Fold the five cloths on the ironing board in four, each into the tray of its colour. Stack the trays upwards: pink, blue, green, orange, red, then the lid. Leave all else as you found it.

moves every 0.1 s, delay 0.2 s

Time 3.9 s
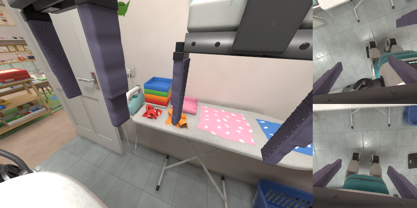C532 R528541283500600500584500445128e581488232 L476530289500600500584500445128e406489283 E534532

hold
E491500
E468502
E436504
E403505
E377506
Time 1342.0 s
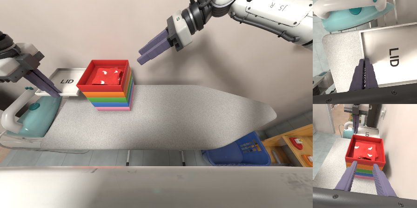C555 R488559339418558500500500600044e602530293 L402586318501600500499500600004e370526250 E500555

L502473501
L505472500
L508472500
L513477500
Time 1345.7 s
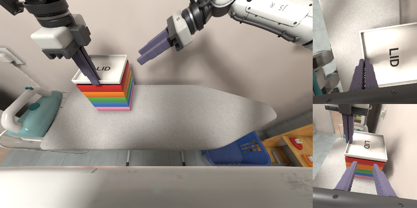C555 R488559339418558500500500600044e602530293 L450572319501600500500500600004e389510274 E500555

L500504500
L500504500
L500503500
hold
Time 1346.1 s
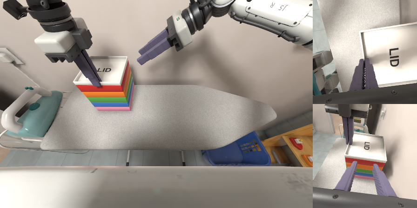C555 R488559339418558500500500600044e602530294 L450574319502600500500500600004e389511274 E500555

L500500500500500500500
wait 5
L500500500500500500519
hold
hold
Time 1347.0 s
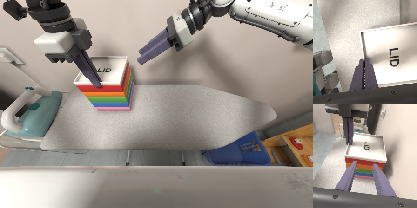C555 R488559339418558500500500600044e602530294 L450574319502600500500500600004e388511274 E500555

hold
hold
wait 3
R505499500 L500491500
R511498499500500499503 L500482500499500500505
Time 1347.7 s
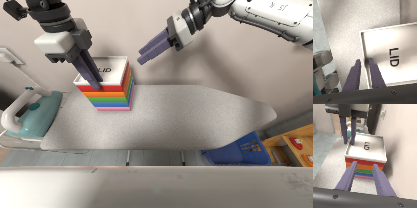C555 R488559339418558500500500600044e602530294 L450574319502600500500500600023e388511274 E500555

R516498498 L500478500499500501500
R518498497500500498512 L499479500500501501514
R521498496500500498500 L496479498500502501500
R525498495500500497509 L492480496500502501515
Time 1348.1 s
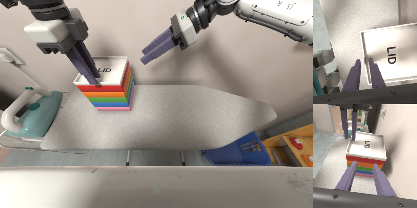C555 R493559338419559500500500600056e606530291 L450566319501600500500500600023e390508273 E500555

R528498493500499497500 L489481494500503501500
R529498492500499497511 L487483493500503501513
R529498491500500496500 L486485492500504500500
R529498491500500496512 L485488491500504500516
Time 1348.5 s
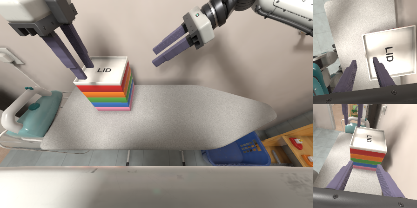C555 R506558335422563500500500600076e613529285 L445557316500600500505500600059e388506270 E500555

R529498491500500496500 L483490490500505501500
R529499490499500496511 L483490490500505501515e492499487
R528499490499500496500 L482490489499505500500
R527499489500499496511 L481491489499505500515
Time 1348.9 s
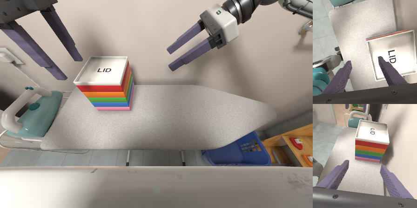C555 R519557331426567500500500600099e620528278 L438552312500600500512500599090e384507265 E500555

R526499489500499496500 L480493489500505500500
R525499489500500496510 L480494488500504501513
R524499489500500497500 L480495487500504501500
R523499489500500497508 L480496487500504500511
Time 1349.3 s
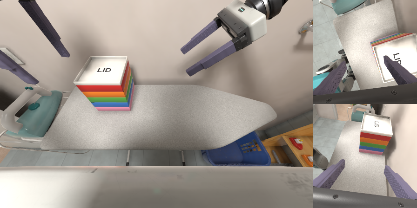C555 R529556327429571500500500600119e626528272 L431548308500600500518500598115e379509259 E500555

R520500490499500497500 L481498488499504500500
R517500491499500497500 L483499490499504500500
R511500494 L490499494
L496500498
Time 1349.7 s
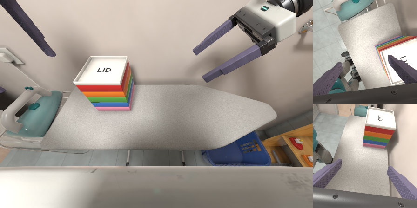C555 R540556322433574500500500600128e630528266 L422547302500600500525500597128e375513253 E500555

hold
hold
hold
hold
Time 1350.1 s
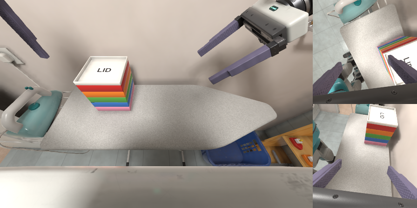C555 R541556321433574500500500600128e630529265 L420547301500600499526501597128e375514253 E500555

hold
hold
hold
hold
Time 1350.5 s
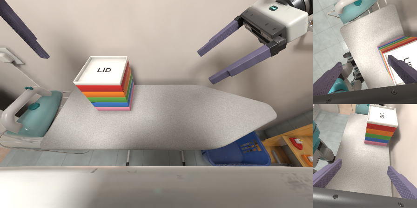C555 R541556321433574500500500600128e630529265 L421547301500600499526501597128e375514253 E500555

hold
hold
hold
hold
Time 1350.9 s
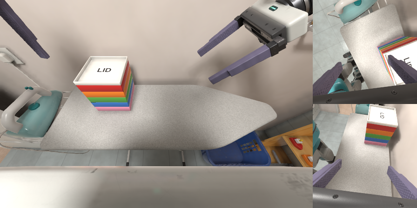C555 R540556321433574500500500600128e630529265 L421547301500600499526501597128e375514253 E500555

done
